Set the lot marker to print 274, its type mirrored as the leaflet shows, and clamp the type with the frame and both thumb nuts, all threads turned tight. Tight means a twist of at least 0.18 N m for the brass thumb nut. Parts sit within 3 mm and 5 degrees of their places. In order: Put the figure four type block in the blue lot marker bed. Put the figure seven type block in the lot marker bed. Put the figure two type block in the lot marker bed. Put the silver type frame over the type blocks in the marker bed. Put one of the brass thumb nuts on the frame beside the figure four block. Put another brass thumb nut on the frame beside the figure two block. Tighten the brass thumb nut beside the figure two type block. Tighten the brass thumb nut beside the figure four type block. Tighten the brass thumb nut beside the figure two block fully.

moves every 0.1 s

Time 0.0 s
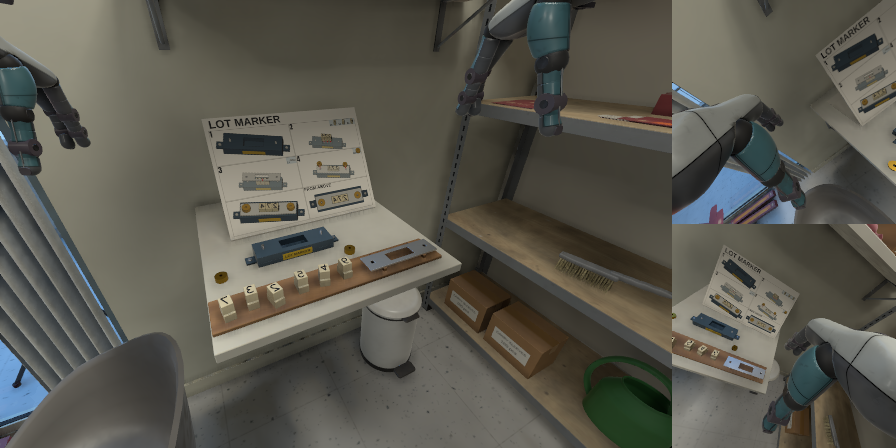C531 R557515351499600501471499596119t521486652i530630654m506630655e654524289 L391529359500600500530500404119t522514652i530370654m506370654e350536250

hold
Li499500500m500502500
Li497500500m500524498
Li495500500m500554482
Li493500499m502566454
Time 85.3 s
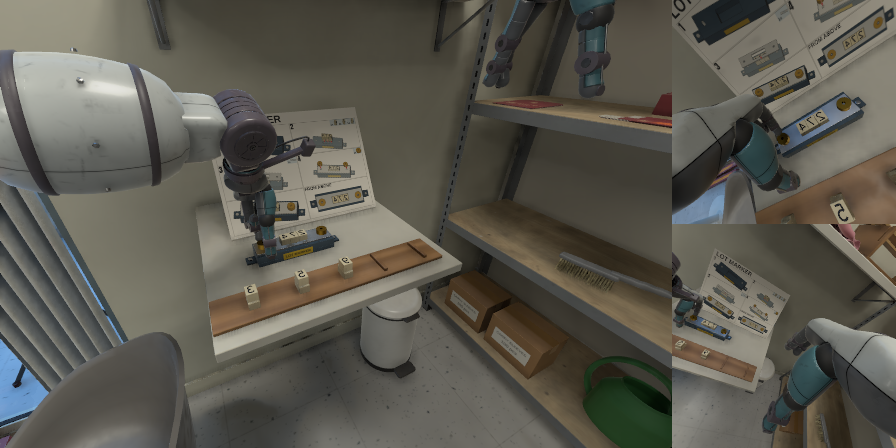C531 R567505354500600501471499596119t521486652i530630654m506630655e655522287 L464581373509598481543479412053t521490653i519389654m509446592e384510283

L519501486i502505501
L509500479i502508501
L498500477i501510501
L486500482i499509500
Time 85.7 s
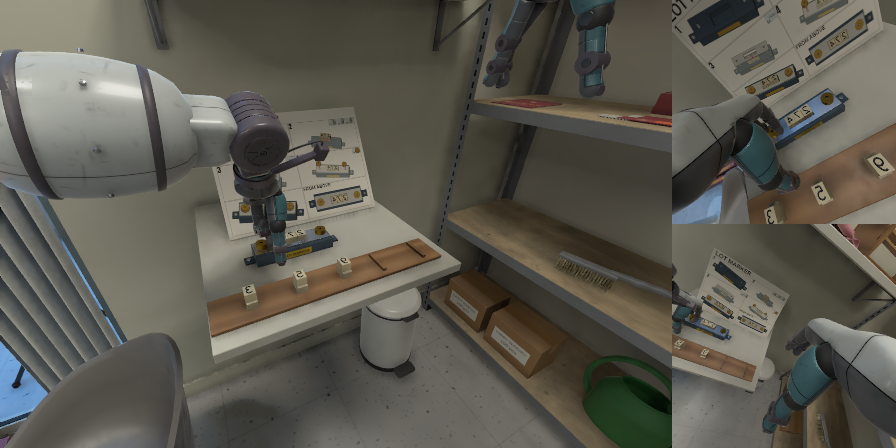C531 R567505354499600501471499596119t521486652i530630654m506630655e654522287 L469581367509598482542480411050t521490653i524394655m509446592e383509282

L478501490e483500486
L478501503i499499500e489498490
L484500513i499496500
L495500519
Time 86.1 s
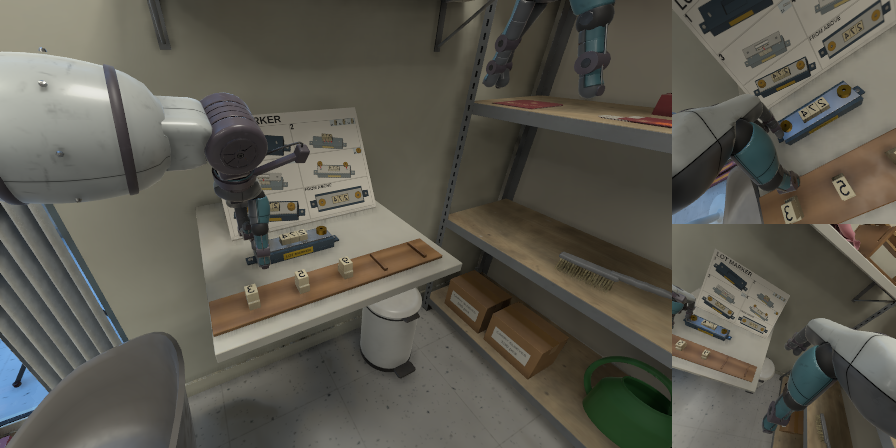C531 R567505354500600501471499596119t521486652i530630654m506630655e655522288 L461581367509598481543479412047t521490653i522399655m509446592e379509279

L504500521i500494500
L514501516i501493500
L523502509
L524502497
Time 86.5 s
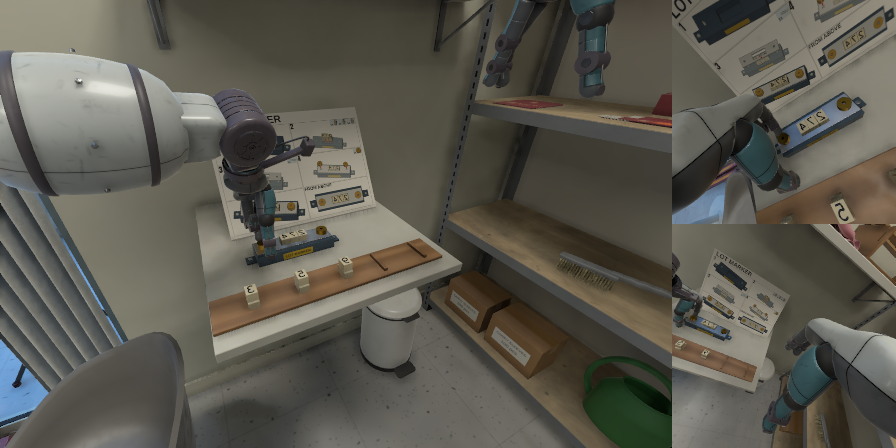C531 R567505354500600501471499596119t521486652i530630654m506630655e655522287 L464581373509598481543479412053t521490653i520389654m509446592e384510283

L519501487e505497503
L508500479i501506501e497495496
L498500477i500509501e489496490
L486501482i499510500e484500487
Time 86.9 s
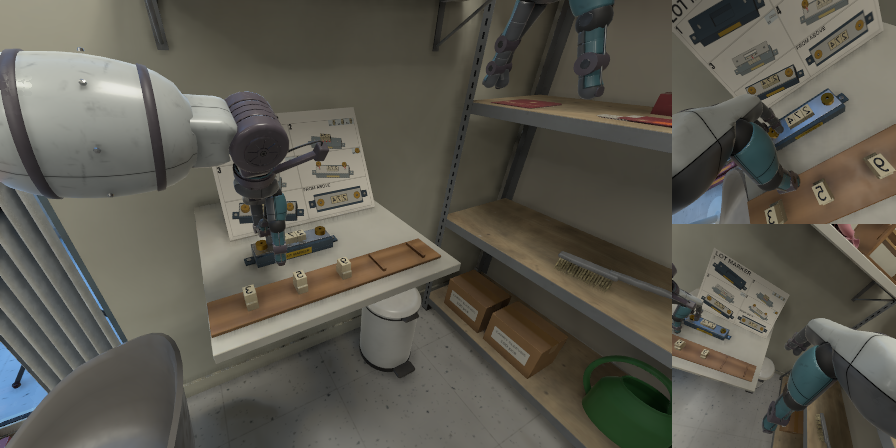C531 R567505354499600501471499596119t521486652i530630654m506630655e654522287 L469581368509598482542480412053t521490653i525387655m509446592e383509282

L477501490i498509500e483500486
L473501503i497503499
L476501512i497499500
L486501511i498497500
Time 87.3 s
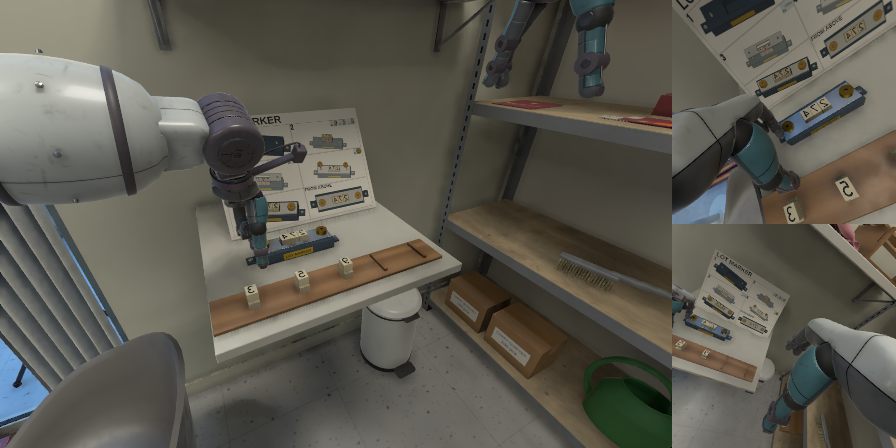C531 R567505354500600501471499596119t521486652i530630654m506630655e655522288 L459582367509598481542479412048t521490653i522398654m509446592e378510278

Li500496500
hold
hold
hold
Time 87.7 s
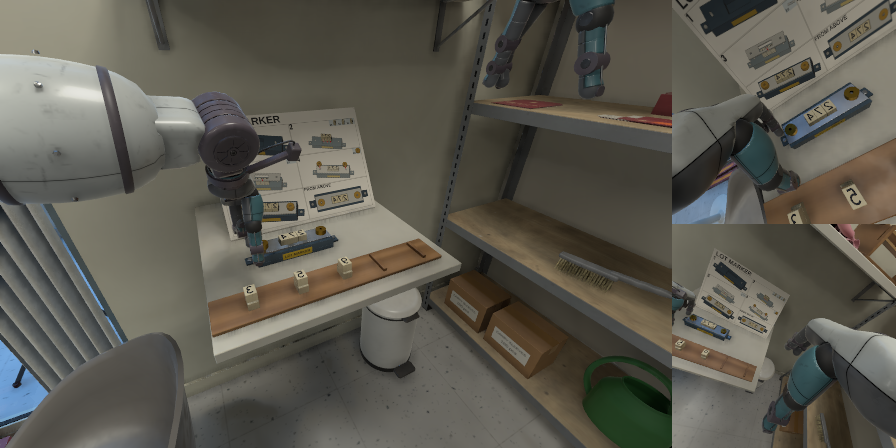C531 R567505354499600501471499596119t521486652i530630654m506630655e654522287 L458581368509598481543479412050t522490653i521394655m509446592e378510278

hold
hold
hold
L500500500
hold
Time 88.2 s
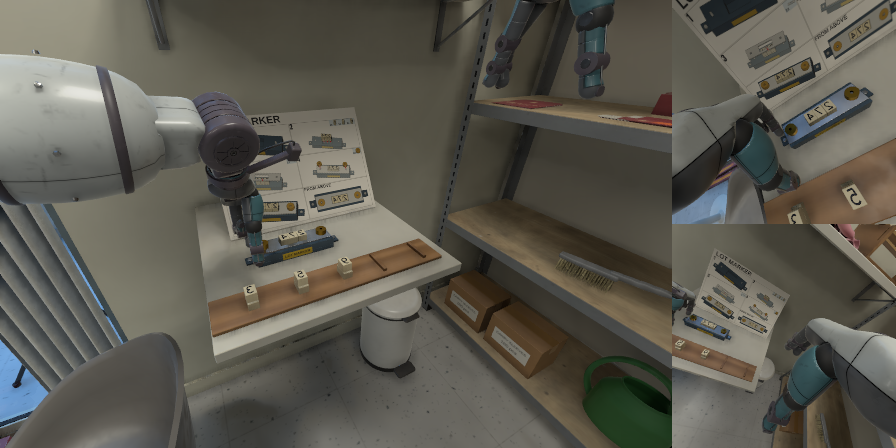C531 R567505354499600501471499596119t521486652i530630654m506630655e654522287 L458581368509598481543479412050t522490653i522394655m509446592e378510278

hold
L507500508
L514500515500501500500
L520501515
L522501508e517498513
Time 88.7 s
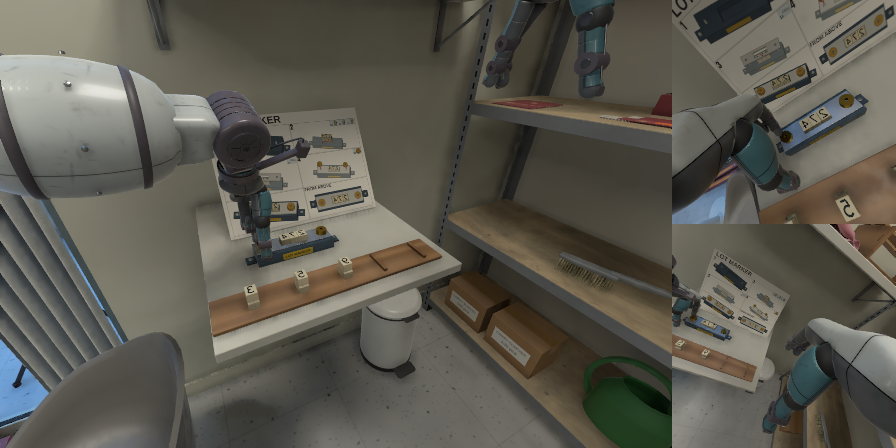C531 R567505354500600501471499596119t521486652i530630654m506630655e655522287 L462581372509598481542479412051t521490653i520391654m509446592e382511282

L522501497e512496508
L518501486i502505501e504497502
L508501479i501507501e495497495
L499501478i500508501
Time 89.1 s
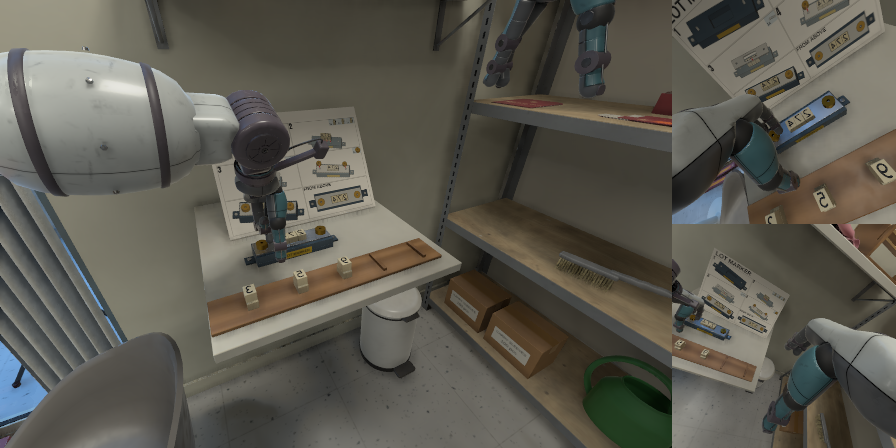C531 R567505353499600501471499596119t521486652i530630654m506630655e654522287 L469581369508598482542480411052t521490653i523391655m509446592e384509283

L495501485i499507500
L495502493i498503500
L499501499i499499500
Li499497500
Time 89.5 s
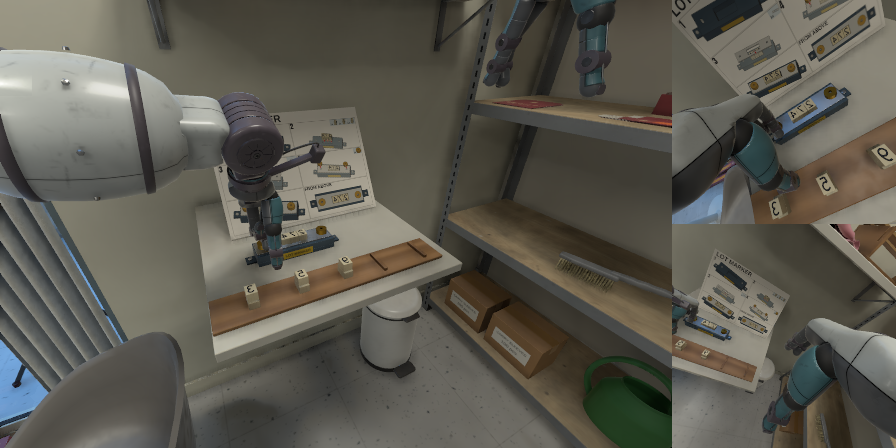C531 R567504353500600501471499596119t521486652i530630654m506630655e655522287 L468581365509598482542480411049t521490653i521397655m509446592e382509281

hold
hold
hold
L497500499
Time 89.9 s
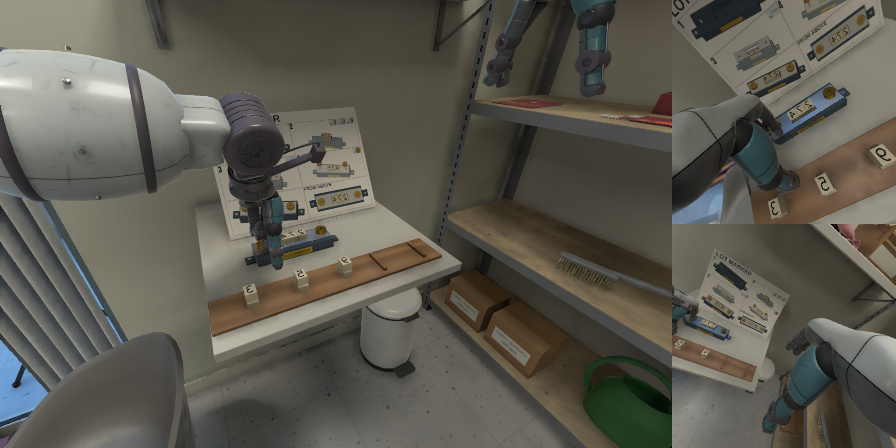C531 R567504353499600501471499596119t521486652i530630654m506630655e654522287 L468581365509598481542479412050t522490653i521394655m509446592e382509281

L495500498
L494500497
L494500498
L494500499i500498500
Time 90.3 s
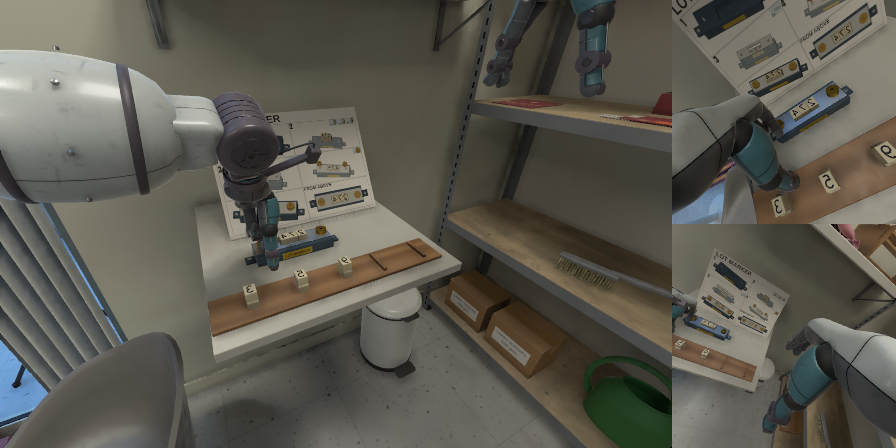C531 R567504353499600501471499596119t521486652i530630654m506630655e654522287 L466581364509598481542479411049t522490653i521395655m509446592e381509280

L493500500i500498499
L493500501i500497499
L494500502i500497499
L495500502i500496500
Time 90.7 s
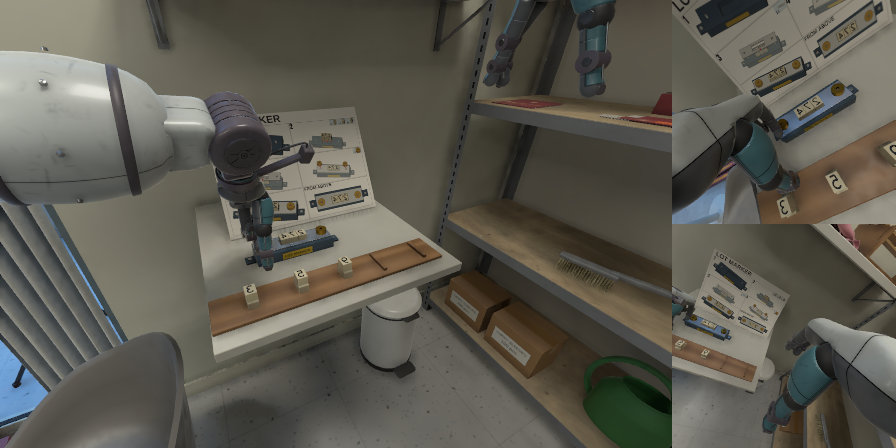C531 R567504353499600501471499596119t521486652i530630654m506630655e654522287 L463581364509598481542479412049t521490653i522396654m509446592e379509279

L495500503
L494500504i500494500
L495500505
L496500506
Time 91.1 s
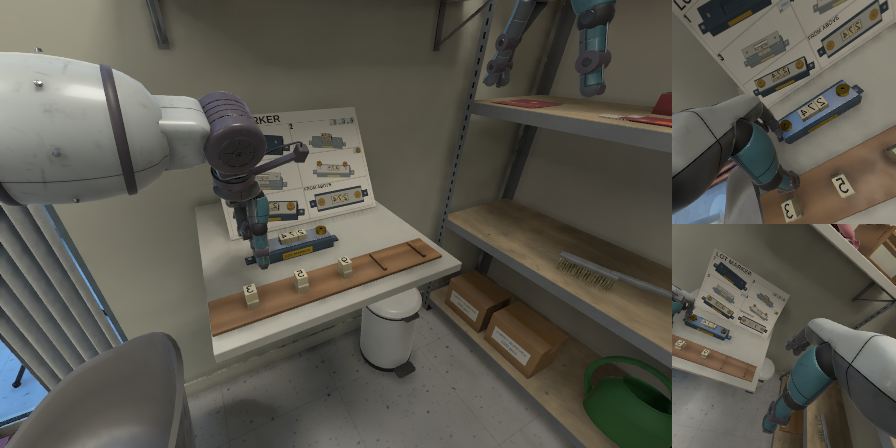C531 R567504353499600501471499596119t521486652i530630654m506630655e654522287 L461581365509598481542479412049t521490653i522395654m509446592e378510279

L497501507i500495500
L498501507e503498502
L499500507
L500500507i500495500
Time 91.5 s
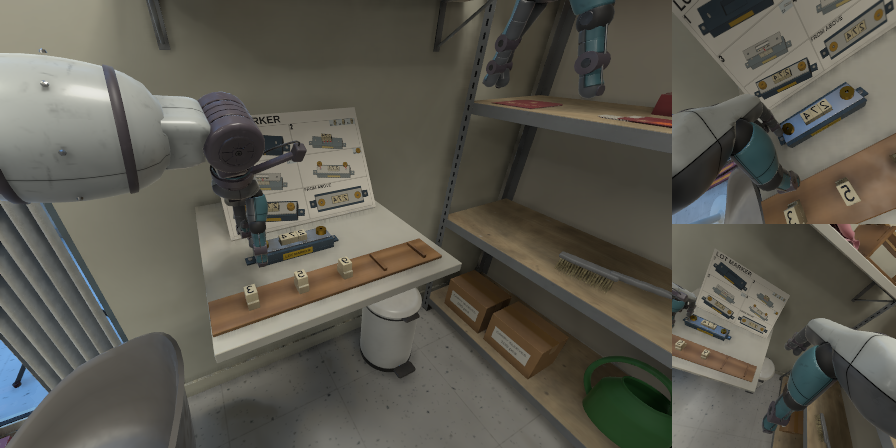C531 R567505354500600501471499596119t521486652i530630654m506630655e654522287 L460581368509598481542479412050t521490653i521394655m509446592e379510279

L501501507
L502501507
L502500506i501501500
Li501502500
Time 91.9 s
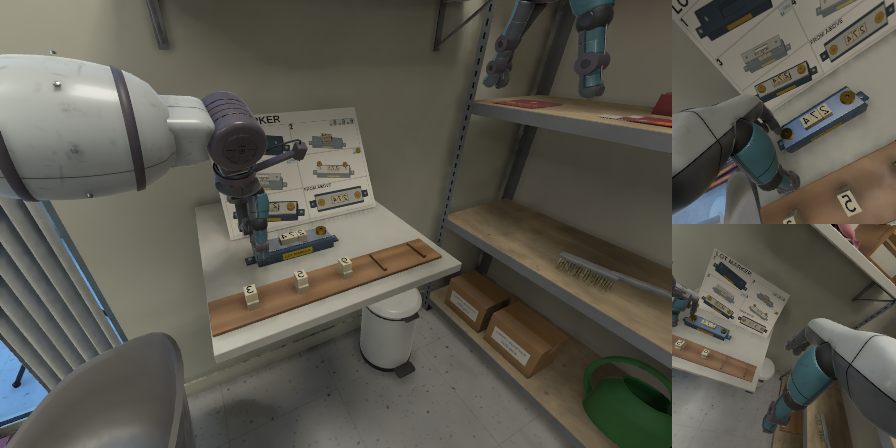C531 R567505354500600501471499596119t521486652i530630654m506630655e654522287 L460581370509598481542479412052t521490653i521389654m509446592e380510280

L501500501i501503500
Li501503500
Li501504500
hold
L501495500500499500500t500498499i500505500
L501485501501498500500t501495495i501508496
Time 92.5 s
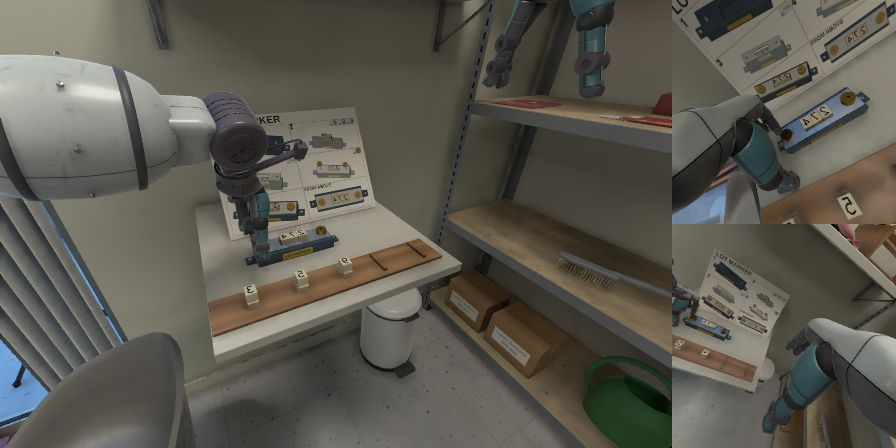C531 R567505354500600501471499596119t521486652i530630654m506630655e655522287 L460581370509598481543479412050t521490653i521392654m509446592e381510280

L500481502502494502500t502491488i502510490
L499486504502487504500t502489482i502509485e513485505
L499495506503482505500t502492485i503509485e518486509
L499500507503481506500t501493491i502509491e521489512
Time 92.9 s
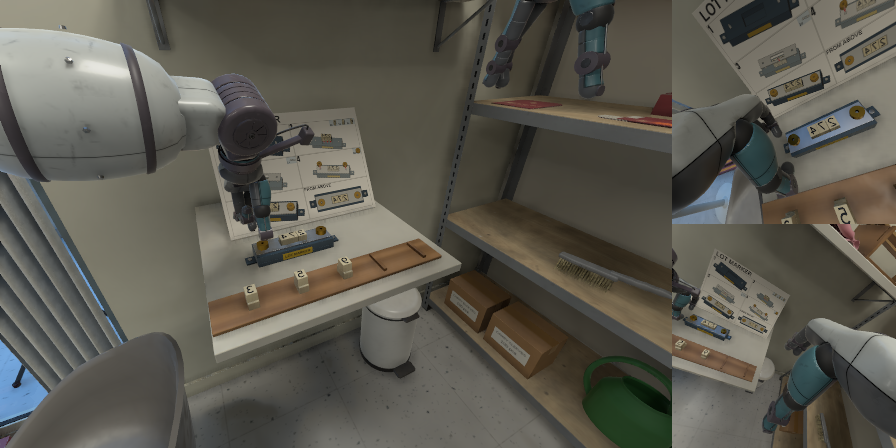C531 R567505354500600501471499596119t521486652i530630654m506630655e654522288 L460576372508599486557484419030t524477636i524407639m509446592e385505282

L498501507504481506500t500493497i502509496e519492511
L499502507504480505500t499497499i500503499e521495513
L498503507504480505500i501503500e522495513
L499504507504480505500i500502500
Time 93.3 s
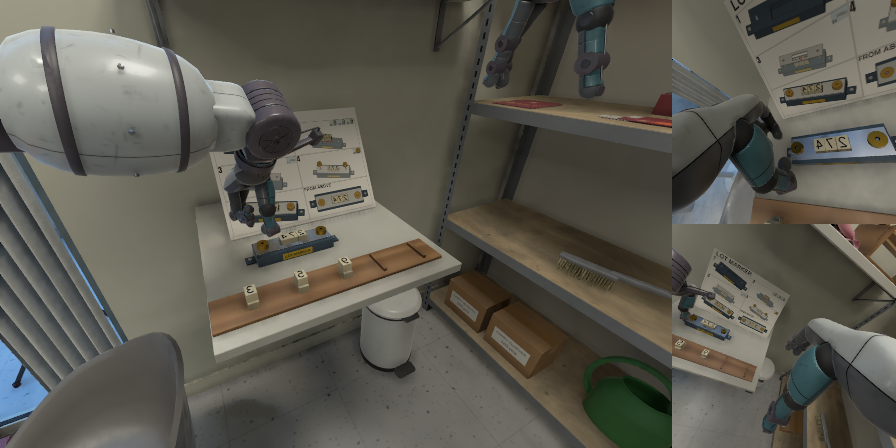C531 R567505354500600501471499596119t521486652i530630654m506630655e654522287 L459576375505600493578492437022t524472633i525414635m509446592e392503287

L499506506505481505500t500497500
L499509506505481504500t501499500
L499512505504484503500t501496499i501503499m500500497
L500515503t500499500i500500501m500500501
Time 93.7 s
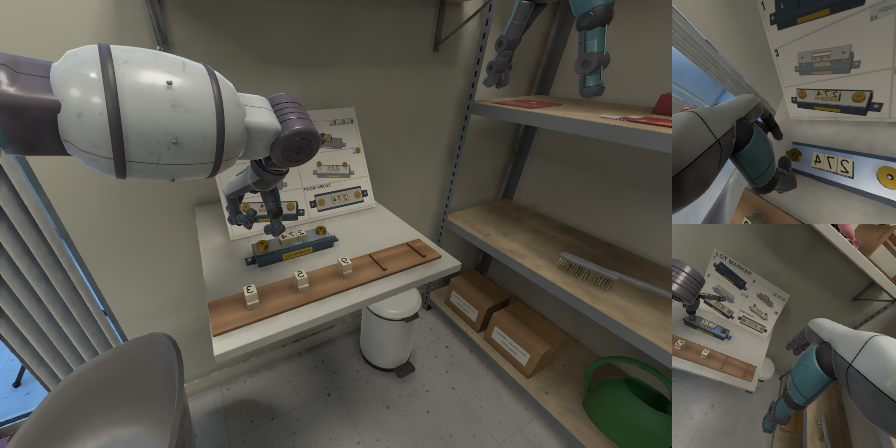C531 R567505354500600501471499596119t521486652i530630654m506630655e654522287 L459580378501600500591499459019t524470633i526416635m509445592e399504291

L500513501500497501500i500501500m500500501
Lt500499501i500498501
L500501500i500499500
hold
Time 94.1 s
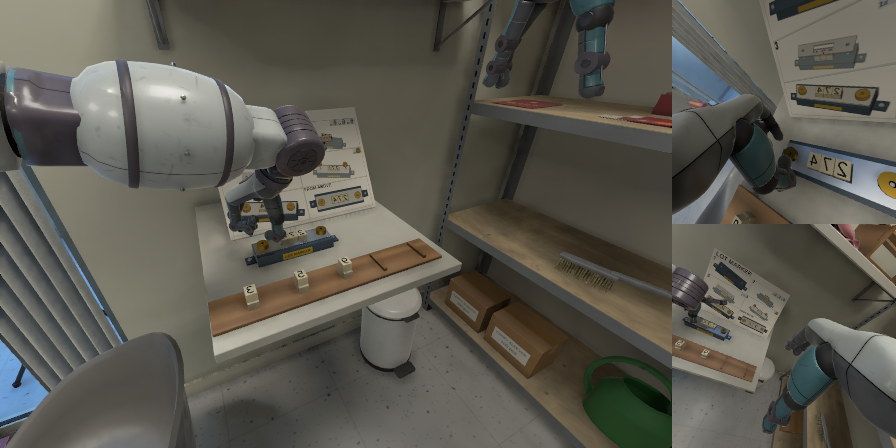C531 R567505354500600501471499596119t521486652i530630654m506630655e654522287 L459583378500600500592500462017t524468633i526416635m509446593e400506292

hold
hold
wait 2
L500509500e502500501
L500516500e500506502
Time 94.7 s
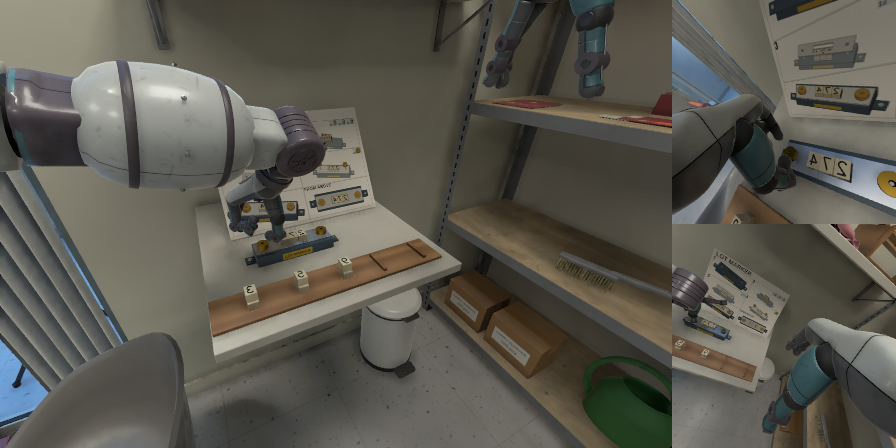C531 R567505354499600501471499596119t521486652i530630654m506630655e654522287 L459584378500600500592500462017t524468633i526416635m509446593e401506293

L501518500e500509503
L500513500501499500500e499508502
L500508499e500504501
Le500500500
